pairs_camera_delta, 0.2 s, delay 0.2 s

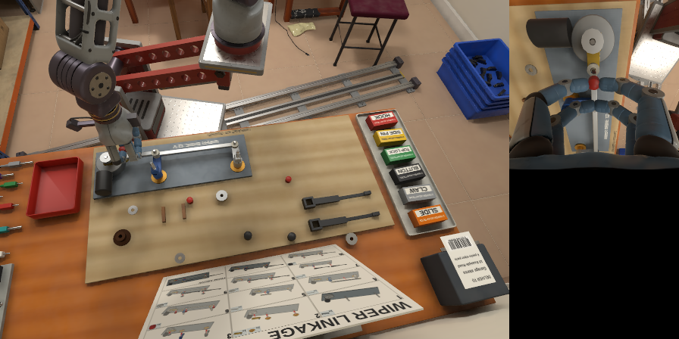R -311 -48 715, -6 45 89, -19 -88 44, 10, tips 18 -13 130, 18 13 130, -18 6 131, -18 -5 131. Base. Camera 1508, 5 -45 -89

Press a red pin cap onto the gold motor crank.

position x=-9 y=+9 z=+13 grip=-10 thumb thumb_x=+0 thumb_y=+8 thumb_z=-4 index index_x=+0 index_y=-12 index_z=-6 middle middle_x=+0 middle_y=-13 middle_z=-8 ring ring_x=+0 ring_y=+13 ring_z=-8 | base forward=+0 left=+0 turn_left=+0.0
